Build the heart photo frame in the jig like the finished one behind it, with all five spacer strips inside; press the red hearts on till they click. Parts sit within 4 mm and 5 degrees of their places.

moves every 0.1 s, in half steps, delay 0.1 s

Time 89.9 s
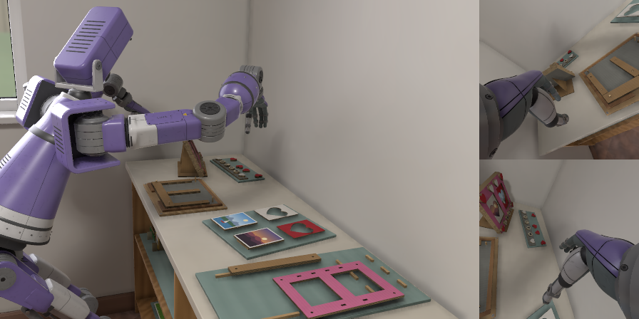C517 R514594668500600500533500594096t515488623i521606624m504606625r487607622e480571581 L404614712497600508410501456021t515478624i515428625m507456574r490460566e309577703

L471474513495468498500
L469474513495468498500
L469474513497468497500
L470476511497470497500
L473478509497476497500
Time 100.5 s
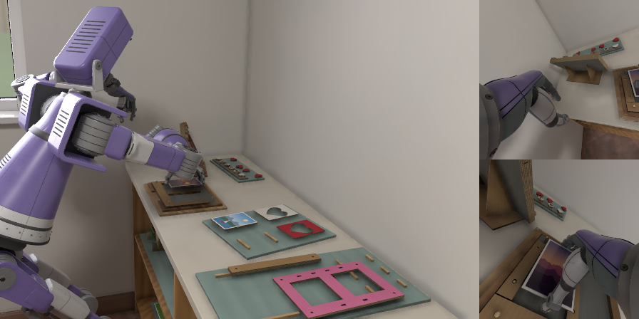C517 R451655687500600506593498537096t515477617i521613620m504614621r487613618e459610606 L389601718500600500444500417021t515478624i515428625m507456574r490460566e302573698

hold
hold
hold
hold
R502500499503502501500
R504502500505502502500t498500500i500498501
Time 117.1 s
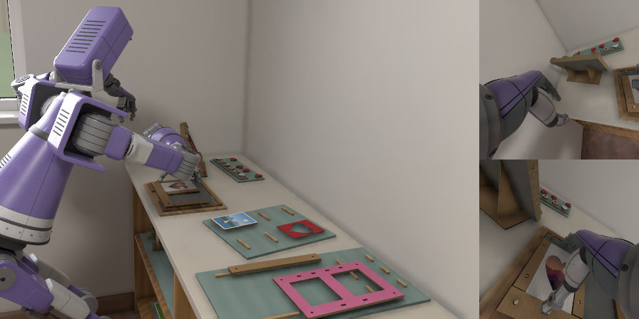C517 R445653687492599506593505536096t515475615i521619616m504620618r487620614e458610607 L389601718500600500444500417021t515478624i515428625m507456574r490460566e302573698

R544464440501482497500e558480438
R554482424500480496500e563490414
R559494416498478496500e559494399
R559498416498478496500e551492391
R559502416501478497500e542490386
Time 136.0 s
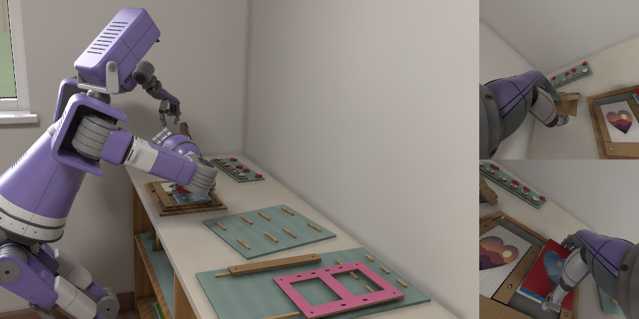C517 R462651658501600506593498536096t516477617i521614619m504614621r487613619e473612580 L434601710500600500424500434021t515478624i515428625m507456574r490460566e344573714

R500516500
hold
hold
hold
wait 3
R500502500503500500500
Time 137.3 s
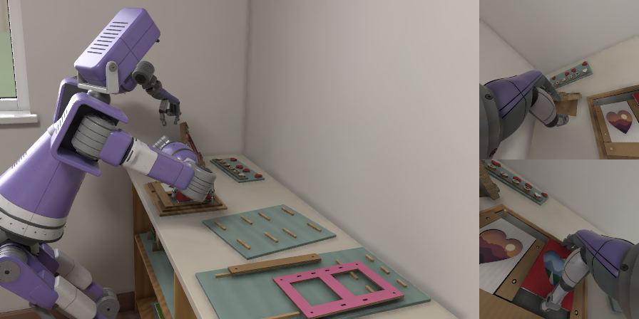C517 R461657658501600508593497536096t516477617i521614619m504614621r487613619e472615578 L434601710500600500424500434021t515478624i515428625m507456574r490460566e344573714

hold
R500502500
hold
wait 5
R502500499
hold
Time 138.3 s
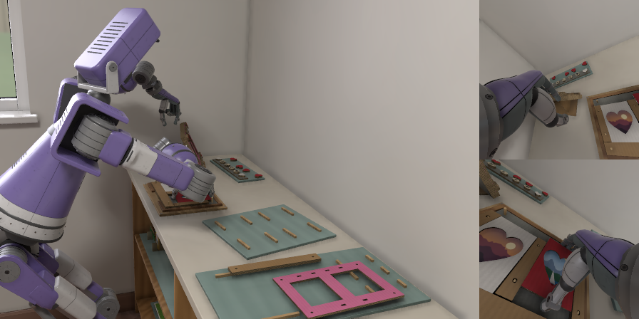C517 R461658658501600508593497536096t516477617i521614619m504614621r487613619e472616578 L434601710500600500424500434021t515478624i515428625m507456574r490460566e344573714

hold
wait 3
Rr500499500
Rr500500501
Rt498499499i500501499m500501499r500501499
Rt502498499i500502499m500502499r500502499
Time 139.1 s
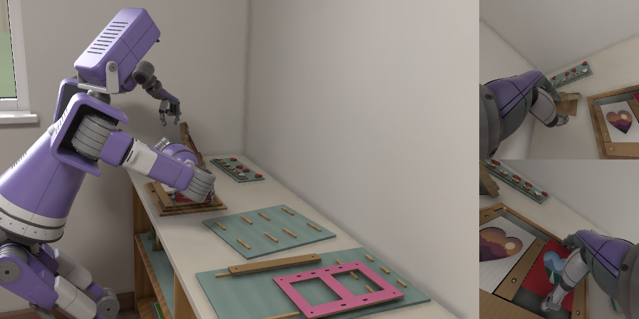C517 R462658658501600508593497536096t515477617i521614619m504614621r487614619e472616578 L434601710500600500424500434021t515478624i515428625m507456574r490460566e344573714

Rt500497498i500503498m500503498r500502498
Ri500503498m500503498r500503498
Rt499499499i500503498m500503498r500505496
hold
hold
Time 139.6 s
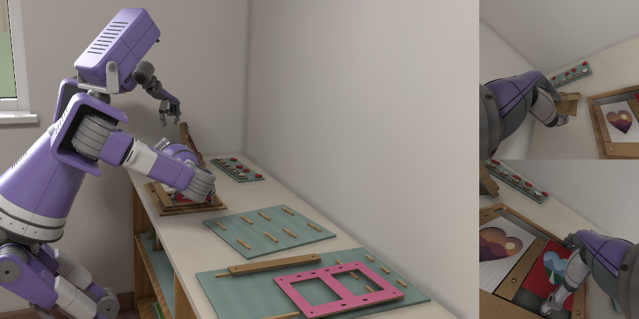C517 R462658658501600508593497536096t515474615i521618617m504619618r487619615e472616578 L434601710500600500424500434021t515478624i515428625m507456574r490460566e344573714

hold
R501496502498500507500
R499492506496500514500
R493496508494500512500e501492512
R489502509496500508500
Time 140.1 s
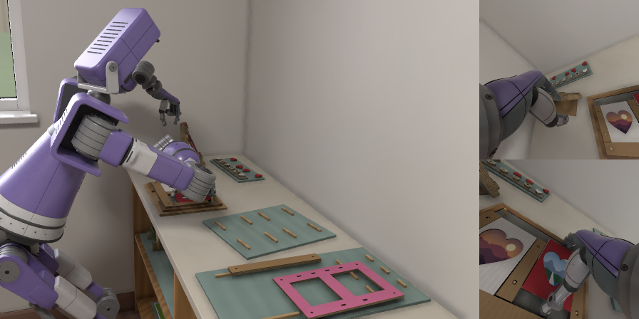C517 R461657659494600506593503536096t515474615i521619616m504619618r487620613e472616578 L434601710500600500425500434021t515478624i515428625m507456574r490460566e344573714

R485502507498500504500
R481502502500500503500
R479502496
R479500493
R482500494
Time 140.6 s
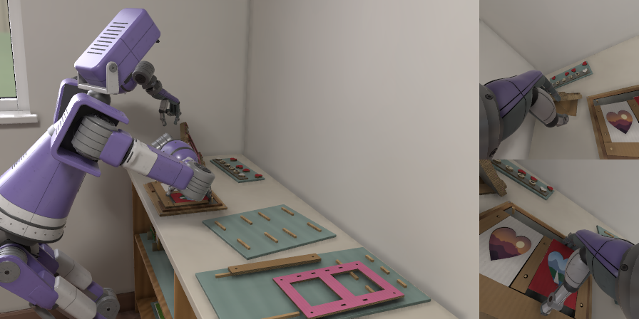C517 R457658659491600504593506536096t515474615i521619616m504620617r487620613e471616580 L434601710500600500424500434021t515478624i515428625m507456574r490460566e344574714

R485500494
R489502496
R497502500
R504500502
R508498504500500497500
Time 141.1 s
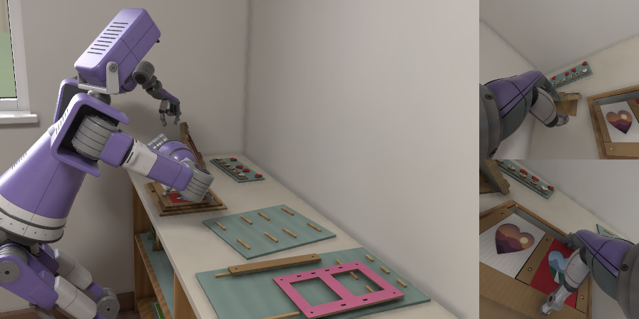C517 R454658659492600504593506536096t515474615i521620616m504621617r487620613e470617581 L434601710500600500424500434021t515478624i515428625m507456574r490460566e344574714

R508498504m500498500
Rm500499500
R503500500
Rm500501500
hold
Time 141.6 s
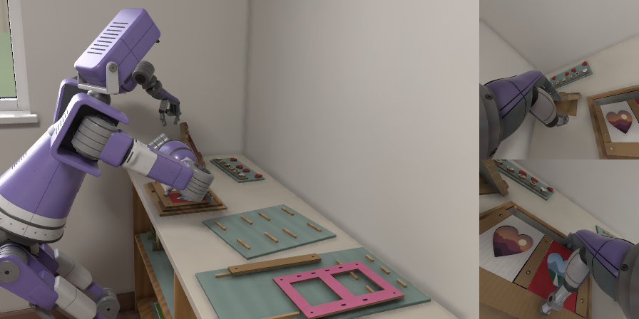C517 R456658659493600505593505536096t515474615i521619616m504619617r487620613e470617581 L434601710500600500424500434021t515478624i515428625m507456574r490460566e344574714

hold
R500482500
R500464500
R500458500e509476508
R500458500e509474508
R500462500e512468508
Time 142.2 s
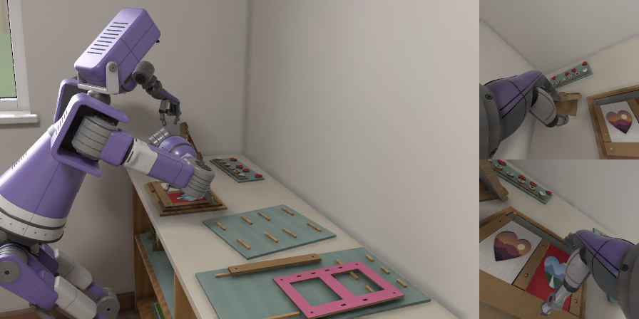C517 R456652659493600505593505536096t515474615i521619616m504619617r487620613e471614582 L434601710500600500424500434021t515478624i515428625m507456574r490460566e344574714

R500472500e515464509
R500484500e511476504
hold
hold
hold
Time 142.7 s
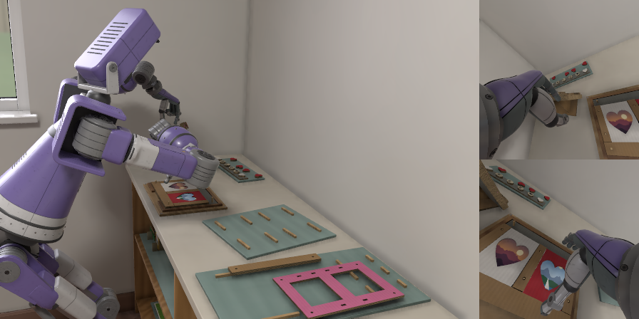C517 R456645659493600505593505536096t515474615i521619616m504619617r487620613e474607583 L434601710500600500425500434021t515478624i515428625m507456574r490460566e344574714

Rt500501501m500499500
Rt500503503i498496503m500483503r500491503
Rt501507505i496492506m500447493r500457503
Rt501511506i495489506m502433471r502427478
Rt502510505i496490505m503449457r503436453
Rt500507503m502478471r504469457
Rt499503501m501495488r501493478
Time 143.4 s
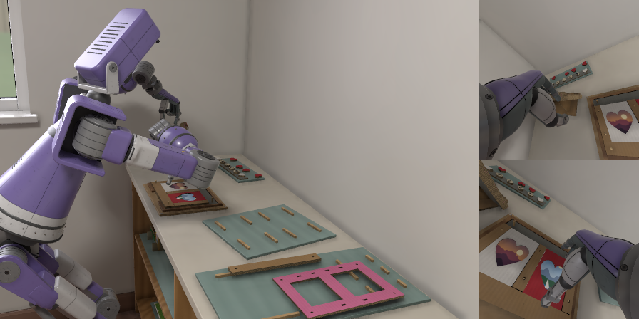C517 R456645659493600505593505536078t516484622i516607623m505549591r489546592e474607583 L434601710500600500424500434021t515478624i515428625m507456574r490460566e344574714

Rm500499494r500499493
Rt499500500r500500495
hold
Rt500505501i500495501
R509500485500504500500t500512502i500487502e511486489
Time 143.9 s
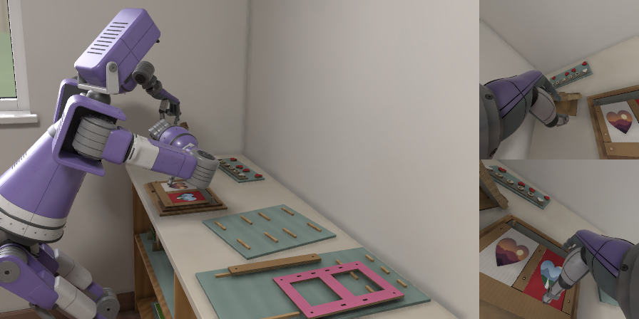C517 R456645659493600505593505536072t515487623i515606624m506544575r490540567e474607583 L434601710500600500424500434021t515478624i515428625m507456574r490460566e344574714

R523500464500510500500t500516501i500484501e526466472
R537498443500518500500t500513500i500486500e534458456
R544500430499522498500t500510500i500488500e535454447
R550500422499526498500t500511500i500487500e533456438
R555498415497530500500t500512500i500494500e531448432
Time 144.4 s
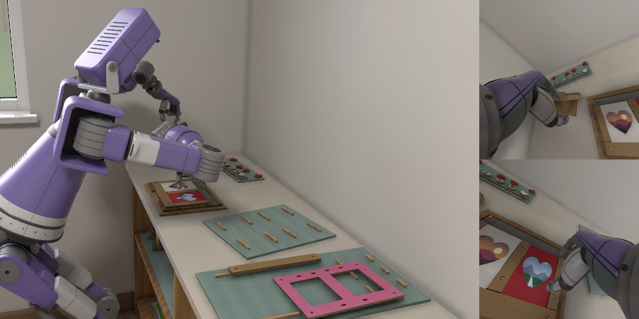C517 R463645648494600505597504525043t516506624i515585625m506544575r490540566e480599574 L434601710500600500424500434021t515478624i515428625m507456574r490460566e344573714

R557498411497534500500t500504500i500495500e527444430
R559498407497536500500t500502500e519444431
R555500411497534500500t500502500e511462433
R554500414496536498500t500503500e507480431
R554500417496536498500t500504499i500494499m500500499r500500499e502484432
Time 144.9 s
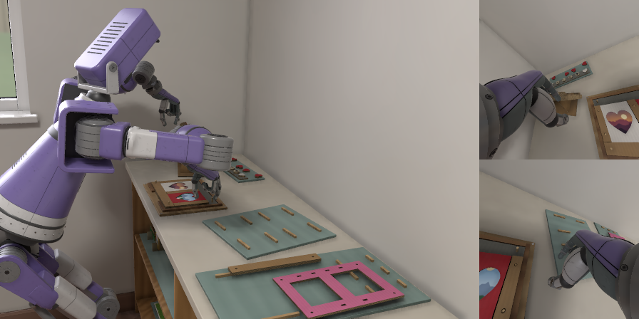C517 R478645623496600506600504494029t515516625i515576625m506544575r490540566e486586555 L434601710500600500424500434021t515478624i515428625m507456574r490460566e344573714

R554500417497536500500t499500500i499500500e499472434
R554498417497536500500t499500500e495476435
R553500415497536500500e491488433
R552500418497534500500t500501500r500500501e488494436
R552500418497534500500e484500438
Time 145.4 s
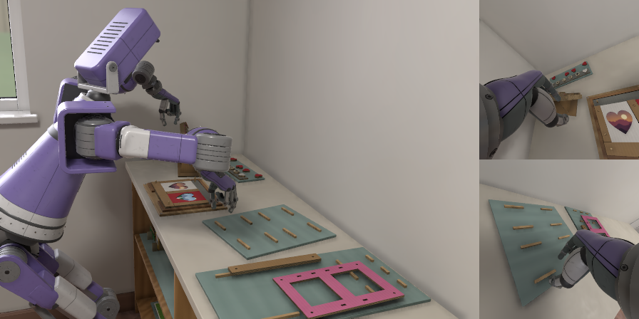C517 R492645600499600505592503460027t515518624i515576625m506544574r490540566e485581536 L434601710500600500424500434021t515478624i515428625m507456574r490460566e344573714

R554498417497536500500e483500442
R552500418497536500500e482496445
R554500417497534500500e480494449
R556500413497536500500e479498451
R556498413497534500500e479500458
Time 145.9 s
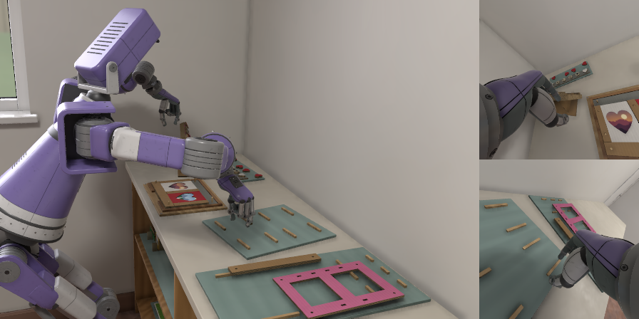C517 R507645577500600503573502432026t515518624i515576625m506544574r490540566e480580520 L434601710500600500424500434021t515478624i515428625m507456574r490460566e344573714

R556500413497534500500e481494464
R554500414497532500500i500499500
R551498419497528500500
R545498428497524500500
R541500439499520498500
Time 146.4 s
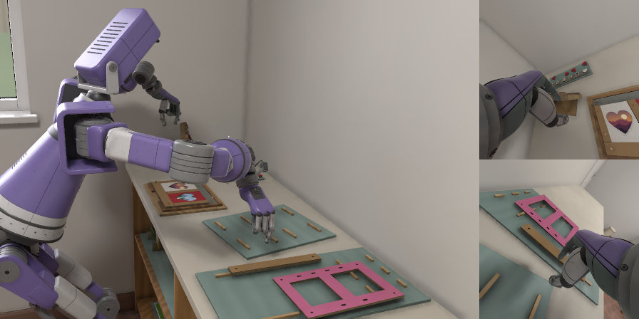C517 R521644553500600501549501413026t515518624i515575625m506544574r490540566e475580510 L434601710500600500424500434021t515478624i515428625m507456574r490460566e344573714

R533500451499516498500
R526500459499514498500m500500501
R517500474500508500500
R508500488500504500500
R502500496
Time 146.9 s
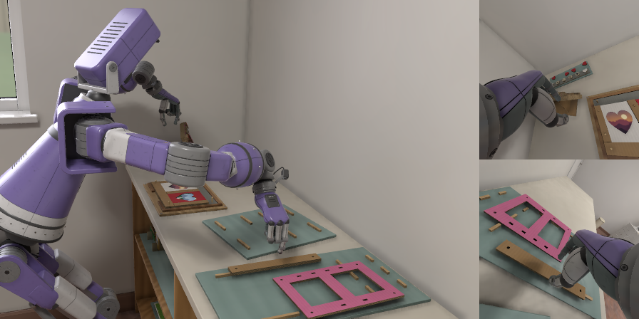C517 R530644540500600501536501407026t515518624i515575625m506543574r490540566e473580507 L434601710500600500424500434021t515478624i515428625m507456574r490460566e344573714

hold
hold
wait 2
R501520502
R502538503e507508512
R504546502e508510514
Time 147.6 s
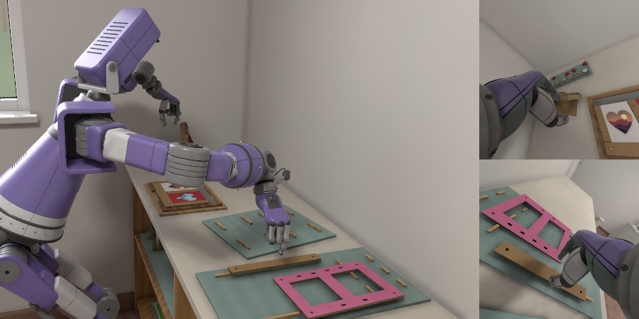C517 R530646540500600500536500407026t515518624i515575625m506543574r490540566e473581507 L434601710500600500424500434021t515478624i515428625m507456574r490460566e344573714

R504542502
R501536502
R500524500
R500514500
R500504500
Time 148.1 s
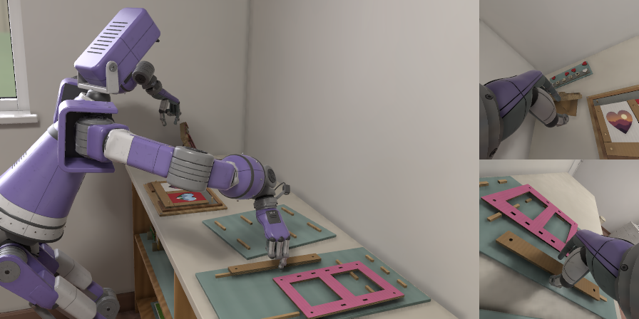C517 R531656540500600500536500407026t515518624i515575625m506543574r490540566e475584510 L434601710500600500424500434021t515478624i515428625m507456574r490460566e344573714

hold
hold
Rt500505500i500495500
hold
Rt500505500i500495500
Rt500504500i500495500
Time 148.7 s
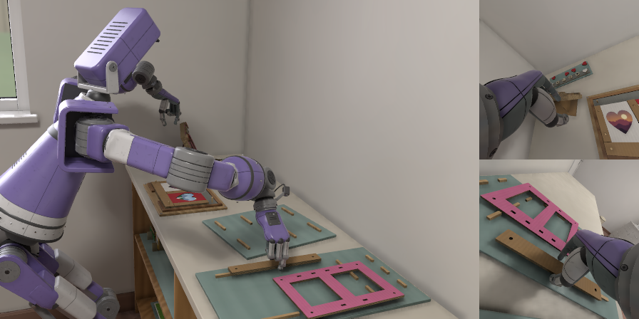C517 R531657540500600500536500407021t515522624i515572625m506543574r490540566e475584510 L434601710500600500424500434021t515478624i515428625m507456574r490460566e344573714

Rt500504500i500495500
Rt500499500i500499500
Rt500500499i500499500m500500499r500500499
Rr500500498
Rt500503500i500497500m500500498
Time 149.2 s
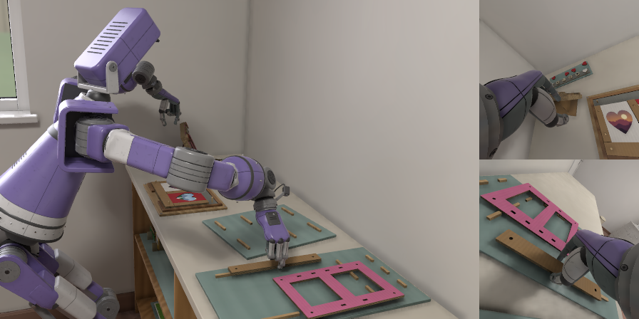C517 R531657540500600500536500407018t515523624i515569626m506543574r490540566e475584510 L434601710500600500424500434021t515478624i515428625m507456574r490460566e344573714

hold
Ri500498499
hold
hold
R500480500
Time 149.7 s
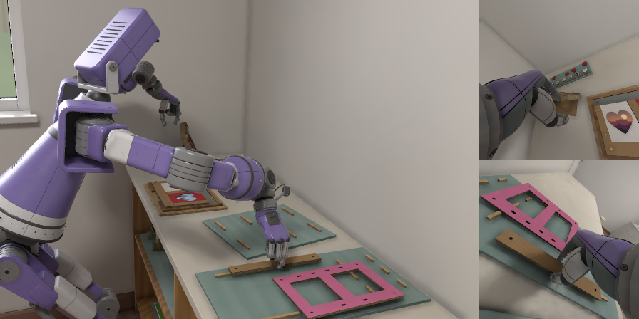C517 R531657540500600500536500407017t515524625i515568625m506543572r490540565e475584510 L434601710500600500424500434021t515478624i515428625m507456574r490460566e344573714

R498458504500496500500
R489448524500490500500
R477452549500484500500
R469468573500478500500e512484518
R461486589500474500500e519490531
